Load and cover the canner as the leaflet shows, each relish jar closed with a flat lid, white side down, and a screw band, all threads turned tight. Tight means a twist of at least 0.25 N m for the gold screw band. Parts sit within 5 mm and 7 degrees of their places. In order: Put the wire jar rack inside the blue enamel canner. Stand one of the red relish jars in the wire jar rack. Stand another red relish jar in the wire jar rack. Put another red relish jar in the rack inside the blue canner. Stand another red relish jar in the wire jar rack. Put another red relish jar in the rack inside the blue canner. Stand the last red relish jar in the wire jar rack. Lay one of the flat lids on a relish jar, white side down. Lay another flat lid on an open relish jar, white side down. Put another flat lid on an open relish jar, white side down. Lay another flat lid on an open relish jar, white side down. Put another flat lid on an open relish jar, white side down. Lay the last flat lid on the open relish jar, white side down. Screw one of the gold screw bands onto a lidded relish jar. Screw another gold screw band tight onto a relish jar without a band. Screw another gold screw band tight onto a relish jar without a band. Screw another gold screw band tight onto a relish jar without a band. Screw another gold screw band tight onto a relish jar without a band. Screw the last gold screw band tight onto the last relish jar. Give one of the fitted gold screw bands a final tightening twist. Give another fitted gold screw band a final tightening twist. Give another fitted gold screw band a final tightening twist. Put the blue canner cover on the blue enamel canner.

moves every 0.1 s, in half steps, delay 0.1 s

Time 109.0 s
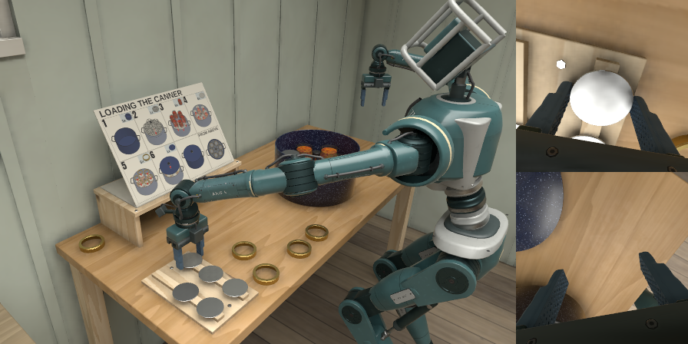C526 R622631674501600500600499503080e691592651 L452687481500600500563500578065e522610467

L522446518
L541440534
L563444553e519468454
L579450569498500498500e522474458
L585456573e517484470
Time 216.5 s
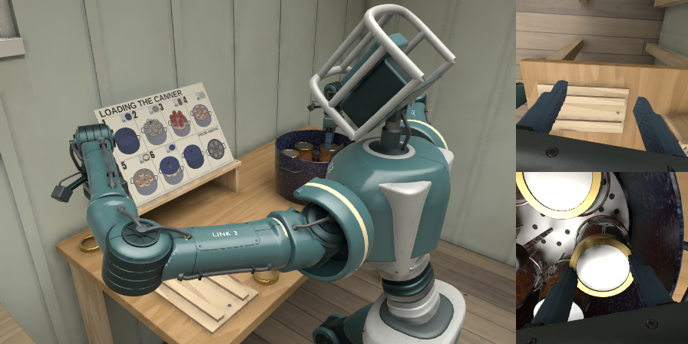C526 R568655619499600500543500590058e620597564 L422630431500600500434500575074e456590367

R504520502500504498500
hold
hold
R504506502
R504492502500498498500
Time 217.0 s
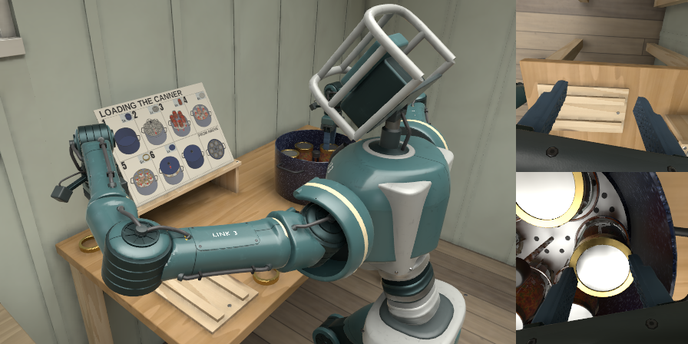C526 R568655619499600500546500589058e620597564 L422630431500600500434500575074e456590367

R502486502500482500500
R498484500500460500500
R498490498500432500500e498490500
R500498498500408500500
R500500498500400500500
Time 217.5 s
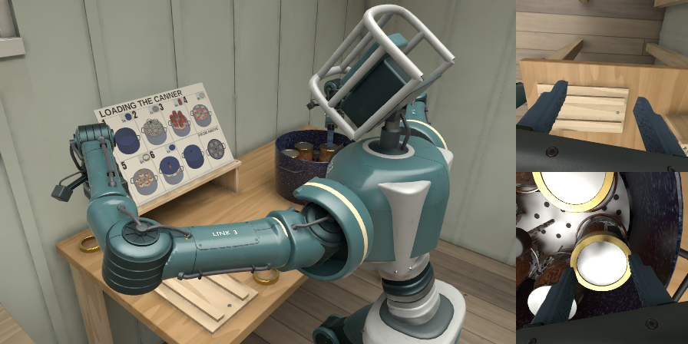C526 R568653619499600500498500600058e620596564 L422630431500600500434500575074e456590367

R500500500498398500500
R498500500498400500500
R500502498500398500500
R500500500500398500500
R502500500500398500500
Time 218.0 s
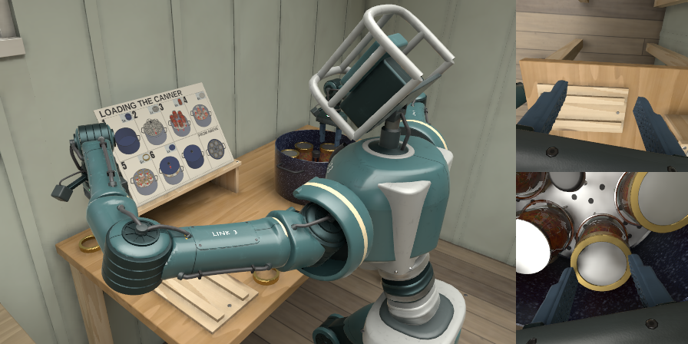C526 R568653619500600499416500554058e620597564 L422630431500600500434500575074e456590367

R500500500500400500500e500496500
R500502500500398500500
R500500500500398500500
R502502500498398500500
R500500500498398500500
